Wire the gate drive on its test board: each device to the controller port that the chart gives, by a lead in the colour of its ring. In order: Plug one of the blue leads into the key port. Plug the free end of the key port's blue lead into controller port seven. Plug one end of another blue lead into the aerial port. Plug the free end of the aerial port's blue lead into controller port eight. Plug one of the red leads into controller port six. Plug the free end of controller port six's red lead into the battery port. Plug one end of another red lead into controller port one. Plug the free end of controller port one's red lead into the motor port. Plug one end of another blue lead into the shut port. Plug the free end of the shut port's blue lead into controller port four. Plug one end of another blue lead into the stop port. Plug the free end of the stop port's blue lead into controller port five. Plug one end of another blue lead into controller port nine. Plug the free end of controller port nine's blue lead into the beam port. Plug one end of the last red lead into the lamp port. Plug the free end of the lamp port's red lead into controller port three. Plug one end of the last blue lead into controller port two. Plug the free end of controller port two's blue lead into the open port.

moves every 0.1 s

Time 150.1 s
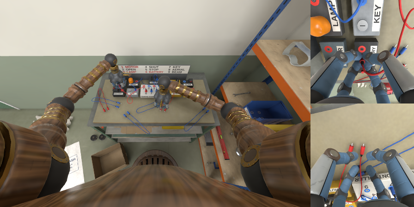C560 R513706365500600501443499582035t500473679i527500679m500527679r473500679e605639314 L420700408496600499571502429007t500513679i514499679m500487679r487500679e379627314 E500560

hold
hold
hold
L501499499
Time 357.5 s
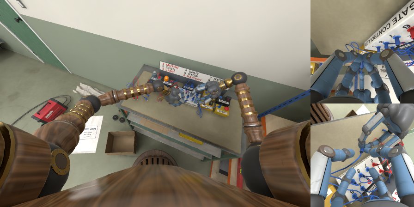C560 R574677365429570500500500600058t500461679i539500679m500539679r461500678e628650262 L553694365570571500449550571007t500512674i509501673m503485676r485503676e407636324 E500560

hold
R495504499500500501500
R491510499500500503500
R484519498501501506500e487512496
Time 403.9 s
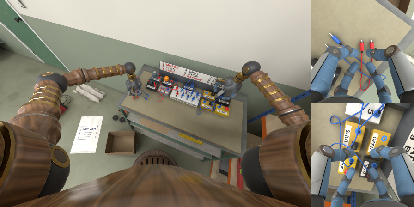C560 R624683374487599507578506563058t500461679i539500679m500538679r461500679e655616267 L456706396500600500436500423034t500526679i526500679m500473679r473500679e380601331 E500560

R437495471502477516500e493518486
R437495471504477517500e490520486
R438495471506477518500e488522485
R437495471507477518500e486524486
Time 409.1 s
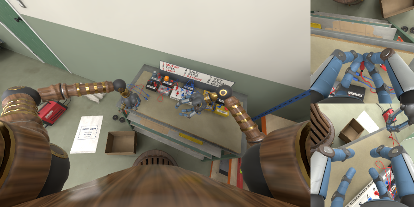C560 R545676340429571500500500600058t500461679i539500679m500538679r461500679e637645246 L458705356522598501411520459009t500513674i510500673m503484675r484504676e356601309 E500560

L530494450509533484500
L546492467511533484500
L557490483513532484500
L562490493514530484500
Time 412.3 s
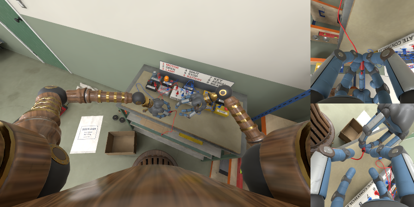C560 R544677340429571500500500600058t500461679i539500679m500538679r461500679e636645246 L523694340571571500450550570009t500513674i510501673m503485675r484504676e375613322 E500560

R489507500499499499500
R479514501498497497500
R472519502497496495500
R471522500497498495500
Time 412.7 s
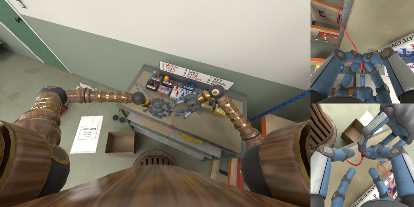C560 R537683341432573495496503600058t500461679i539500679m500538679r461500679e634647254 L523694340571571500450550570009t500513674i510501673m503485675r484504676e375613322 E500560

R476521498498499497500
R485515497
R492507497 L500499498
R497502498r501501499 Lt500501501i501499501m496505498r505496498
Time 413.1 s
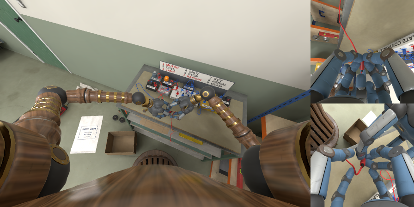C560 R530690340434575493495505600058t500461679i539500679m500538679r461500679e631649257 L523694340571571500450550570009t500513674i510501673m504485675r484504676e376613322 E500560

hold
Lr505496497
Lt500499499i499500499m497506496r507496496
Li498500499m497508496r508496496
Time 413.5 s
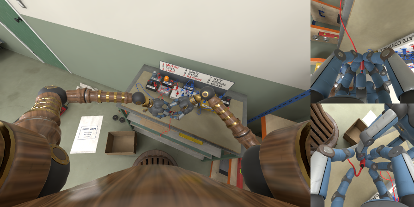C560 R530690340434575493495505600058t500461679i539500679m500539679r462500678e630649257 L523694340571571500450550570010t500514675i510500673m504484676r484504676e375613322 E500560

Lt500498499i497500499r508496496
Rr499500500 Li497500499m496508496
hold
Rm501501501
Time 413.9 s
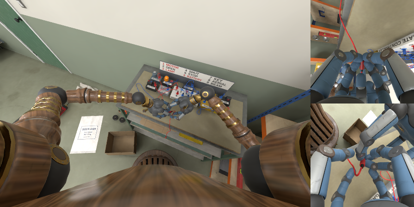C560 R530690340434575493495505600058t500461679i539500679m500539679r461500678e630650257 L523694340571571500450550570009t500513675i510501673m504485676r485504676e375613322 E500560

hold
Ri489500501r511500501
hold
Ri489500501r511500501
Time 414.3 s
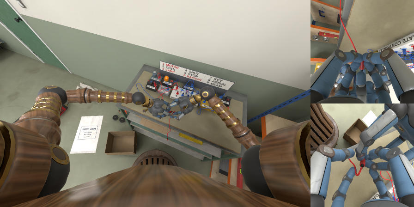C560 R530690340434575493495505600059t500461679i532500680m500540680r467500680e630649257 L523694340571571500450550570009t500513674i509501673m504485676r485504676e375613322 E500560

Ri489500500r511500500
Ri489500500r511500500
Ri489500500r511500500
Ri489500498r511500499
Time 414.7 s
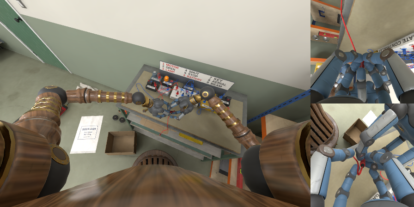C560 R530690340434575493495505600059t500461679i520500681m500540680r478500681e630649257 L523694340571571500450550570008t500513674i509501673m504485676r485504676e375613322 E500560

Rr509500498
hold
Ri495499498 Lt500498499i497499498m496509495r509496495
Ri492499497
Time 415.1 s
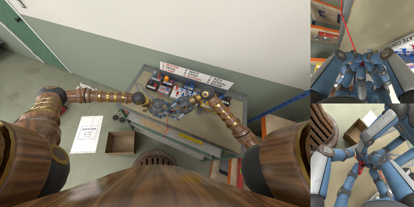C560 R530690340434575493495505600059t500461679i515500680m500540680r483500681e630649257 L523694340571571500450550570009t500513675i509501673m504485676r485504676e375613322 E500560

Ri490499496
Ri488499495
Ri487498494r508500497
Ri487498493r513500495 Lt500498499i497500499m496508496
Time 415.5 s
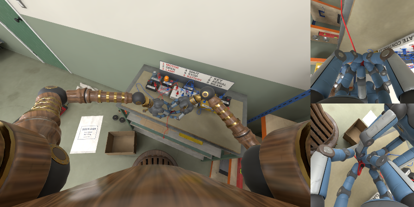C560 R529690340434575493495505600059t500461679i512500680m500540680r483500681e630650257 L523694340571571500450550570009t500513675i509500673m504485676r485504676e376613322 E500560

Ri487498492r517500492 Lt500502501i502500501m496503498r503496498
Ri490499493r520500490 Lt500509503i511500504m496495501r494496501
Ri491499493r522501487 Lt500513504i517500506m496489503r489496503
Ri491499494r522502487 Lm496489503r488496503
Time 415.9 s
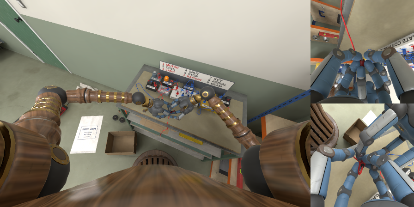C560 R530690340434575493495505600059t500461679i515500680m500540680r487499680e630649257 L523694340571571500450550570020t500521678i518500676m503481676r481502676e375613322 E500560

Lm496489503r489497503
Lm497490503r491498503
Lm497492503
Lm498494502r495501502
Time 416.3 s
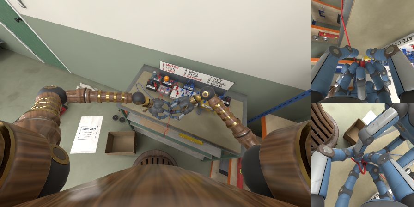C560 R530690340434575493495505600061t500461679i518498681m500541680r490501678e631649257 L523694340571571500450550570034t500526679i526500679m500473678r473498679e375613322 E500560

L499500499
L497500499
L490498499r497502501
L484494498m501499501
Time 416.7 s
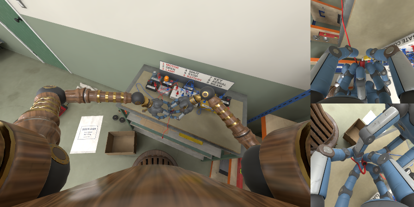C560 R529690340434575493495505600062t500461679i518498681m500542680r490502678e630650257 L521694340571571500450550570038t500527679i526500679m498469680r470498680e374612321 E500560

L482488498m501502500r499503501e486482499
L483483498m501504499r502501500e486478501
L484481498m501505499r503500499
L486484498m501503499r504499499
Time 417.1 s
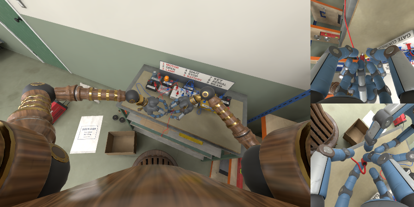C560 R530690340434575493495505600060t500461679i518498681m501540680r490502678e631649257 L514687340571571500450550570035t500527679i526500679m499472679r471501680e367604320 E500560

L492490498
hold
L500500499
hold
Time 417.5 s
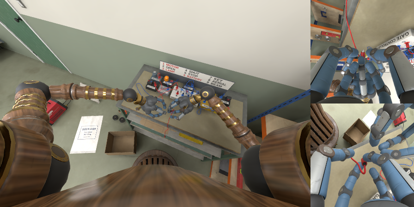C560 R530690340434575493495505600060t500461679i518498681m501540680r490502678e631650257 L512685340571571500450550570034t500527679i526500679m500473679r473500679e365602320 E500560

hold
Rt500509500i493503497m499490499r496497501
Rt500514503i488505495m499489501r494496501
Rt500514503i484506494m500489501r493495501
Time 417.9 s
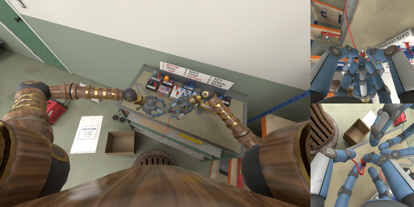C560 R530690340434575493495505600046t500468680i515500680m500533680r485500680e631649257 L512685340571571500450550570034t500527679i526500679m500473679r473500679e365602320 E500560

Rt500516501i485505494m500489501r498496500
Rt500515498i487501494m500489500r505499498
Ri493496496m500489499r514504495
Ri501490499m500488498
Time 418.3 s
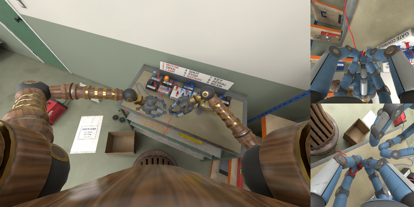C560 R530690340434575493495505600018t500485680i505506677m500523681r479495682e631649257 L512685340571571500450550570034t500527679i526500679m500473679r473500679e365602320 E500560

hold
hold
Rt500502499i502500501m499494498
Rt500507496i494501497m498490495r512503494
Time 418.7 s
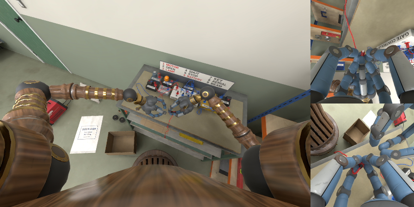C560 R530690340434575493495505600010t500486680i512499679m502516681r483497681e631649257 L512685340571571500450550570034t500527679i526500679m500473679r473500679e365602320 E500560

Rt500515491i482501489m498478487r523503486
Rt500523486i471500480m498467478r534503477
Rt500523485i469500478m498465475r536502475
Rt500517490i477500485m498473483r528502482
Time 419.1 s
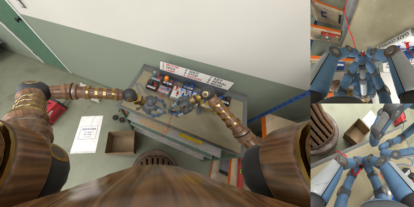C560 R530690340434575493495505600007t500489679i510500678m502515680r484498681e631649257 L512685340571571500450550570034t500527679i526500679m500473679r473500679e365602320 E500560

Rt500516490i478500486m498474483r527502483
hold
hold
hold
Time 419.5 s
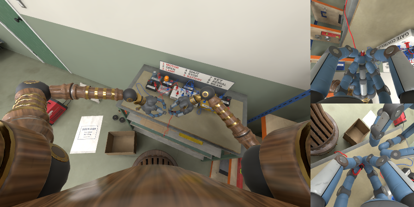C560 R530690340434575493495505600007t500489679i510501678m502515680r484498681e631649257 L512685340571571500450550570034t500527679i526500679m500473679r473500679e365602320 E500560

hold
hold
hold
hold
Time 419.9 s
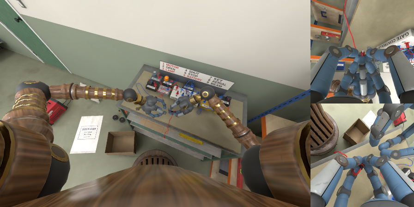C560 R530690340434575493495505600007t500489679i510501678m502515680r484498681e631649257 L512685340571571500450550570034t500527679i526500679m500473679r473500679e365602320 E500560

hold
hold
hold
hold
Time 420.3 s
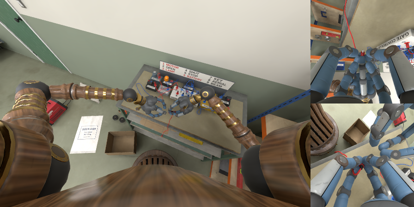C560 R530690340434575493495505600007t500489679i510501678m502515680r484498681e631649257 L512685340571571500450550570034t500527679i526500679m500473679r473500679e365602320 E500560

hold
R500493499500501499500 L495498503500500505500
R500484500499502498500 L490497508500500512500
R500472503497504496500 L486496513500500523500
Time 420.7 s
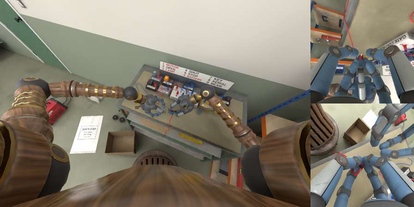C560 R530686340435576493497506600007t500489679i510501678m502515680r484498681e631649258 L510685342565576500446546570034t500527679i526500679m500473679r473500679e367598323 E500560

R501462509496507494500 L484496516500500533500
R503460518495509493500t500518488i475499483m498471480r530502480 L485495519500500537500
R505463526494511492500t500521486i472499479m498467477r534502476 L486495519500500537500e572446551
R505466533494513491500t500522485i470500478m498465475r536502475 L487495516500500530500
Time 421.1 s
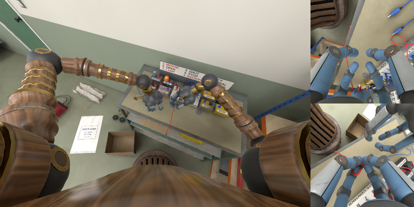C560 R531671348443582495511513599006t500489679i510500678m502515680r484498680e633643273 L501684349520598499430515570034t500527679i526500679m500473679r474500679e390577344 E500560

R505468539494514490500 L489495511500500520500
R503469541494516489500e500467558 L491497505500500511500
R502469541494518488500e499462557
R503469542495519488500e495462553
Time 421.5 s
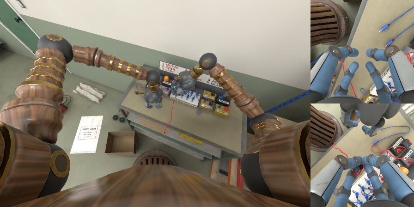C560 R534657366457590498537519591006t500490678i510500678m502515680r484498680e633629297 L496683353501600499429501570034t500527679i526500679m500473679r474500679e401570349 E500560

R504469542497519488500e492462549
R505470542498519489500e489461546
R505470542498520489500e487461543
R505470542499519490500e483461541
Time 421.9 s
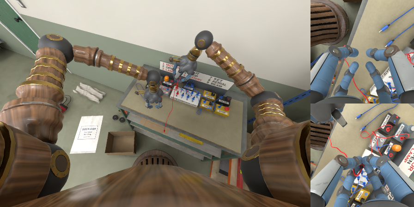C560 R537645385473596503564515575006t500490678i510501678m502515680r484498680e629612317 L497683353500600499429501570034t500527679i526500679m500473679r474500679e401570349 E500560

R505470542500518490500e481463537 L499499499
R504470541500517491500e480463534
R504471539501516492500e480464530
R504476533501512493500t500520487i473499481m498468478r533502478e484464524
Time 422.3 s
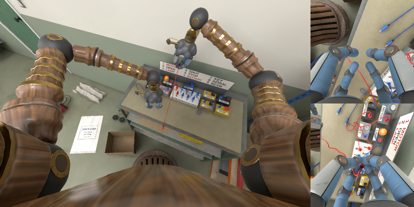C560 R540632403488599507583506556006t500490678i510501678m502515680r484498680e621596331 L497683352500600499429501570034t500527679i526500679m500473679r474500679e401570349 E500560

R503481526502508495500t500521486i471499479m498466476r535502476e491464517
R503484520502506497500e492471513
R503486517501505498500t500520487i472499480m498467477r534502477e490480511
R502489513501503498500t500517489i476499484m498471481r530502481
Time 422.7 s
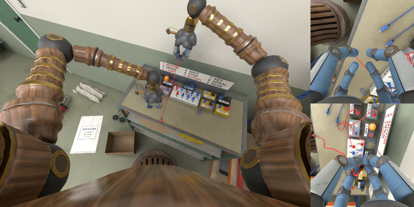C560 R541625414494599509588501547006t500489678i510501678m502515680r484498680e617583337 L497683352501600499429501570034t500527679i526500679m500473679r474500679e401570349 E500560

R502493509501502499500t500516490i479499486m498474483r527502483
R500496504
hold
hold
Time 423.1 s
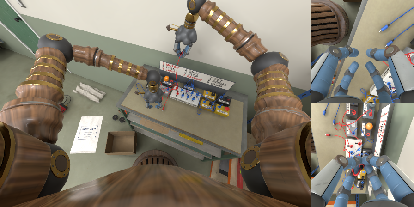C560 R542623417495599509589500545007t500489679i510501678m502515680r484498680e616581338 L497683352501600499429501570034t500527679i526500679m500473679r474500679e401570349 E500560

hold
hold
hold
hold
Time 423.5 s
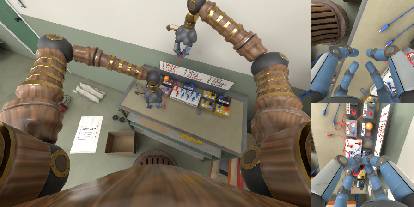C560 R542623417495599509589500545007t500489679i510501678m502515680r484498680e616581338 L497683352501600499429501570034t500527679i526500679m500473679r474500679e401570349 E500560

hold
hold
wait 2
R499506501
R499515504500501499500
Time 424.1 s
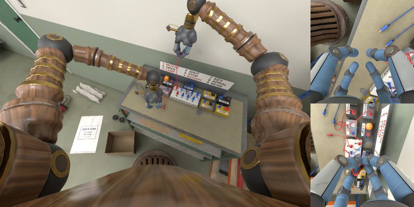C560 R542624417495599509589500545007t500489679i510501678m502515680r484498680e616582338 L497683352501600499429501570034t500527679i526500679m500473679r474500679e401570349 E500560

R497529508
R496541512501501499500e489517502
R497549515501502499500t500517490i477499485m498472482r529502482e487520502
R497552516501502499500t500519488i474499482m498469480r532502479e484521503
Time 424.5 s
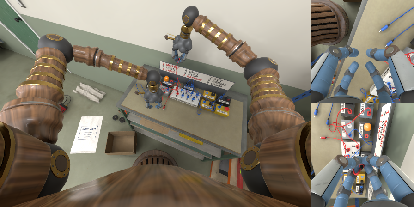C560 R541641423497600509590499543007t500489679i510500678m502515680r484498680e612589339 L497683352501600499429501570034t500527679i526500679m500473679r474500679e401570349 E500560

R496553515501502499500t500521486i471500479m498467477r534502476e482522503
R497553516501503499500t500522485i470500478m498465475r536502475e481520503
R497554515502503499500e479521503
R497553514502502499500e477521503
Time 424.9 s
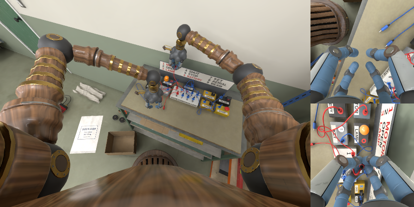C560 R540665430499600509592497540006t500490678i510501678m502515680r485498680e605598340 L497683352501600499429501570034t500527679i526500679m500473679r474500679e401570349 E500560

R497554511502502499500e477521502
R499555508502502499500e478522501
R499553505501502499500e478521500
R500548503e478519500
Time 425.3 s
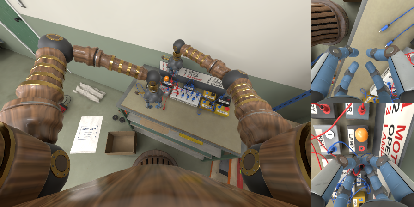C560 R539689435500600510593496537006t500490678i510501678m502515680r485498680e596607340 L497683352501600499429501570034t500527679i526500679m500473679r474500679e402570349 E500560

R500534501e484514499
R500520500e488508500
R500508499
R500502498t500517490i477499485m498472482r529502482
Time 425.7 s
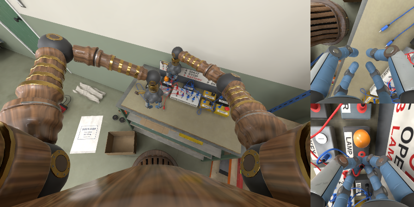C560 R539700435501599510593496537006t500490678i510501678m502515680r485498680e592611339 L497683352501600499429501570034t500527679i526500679m500473679r474500679e402570348 E500560

Rt500516491i478499486m498474484r527502483
R499499499501500500500
Rt500516490
Rt500515491i480499487m498476485r525502484
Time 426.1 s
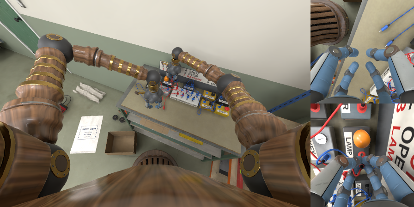C560 R539700435501599511593495537007t500489679i511501678m502515680r484498681e593611339 L497683352501600499429501570034t500527679i526500679m500473679r474500679e401570349 E500560

R500505499t500512492i483499489m498479487r522502487
R499511499t500511494i485499491m498481489r520502489
R499513499t500510494i487499492m498482490r519502490
R500511499t500509495i488500493m498484491r517502491
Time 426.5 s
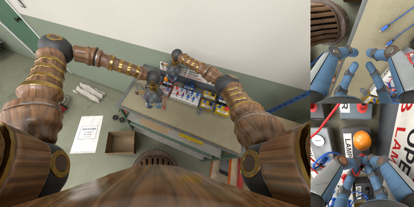C560 R539704436501599511593495537007t500489679i511500678m502516680r484498681e591613339 L497683352501600499429501570034t500527679i526500679m500473679r474500679e401570349 E500560

R500508498i489500494
R500505498t500508495m498485492r516502491
R500503498
R499503498t500509495m498484491
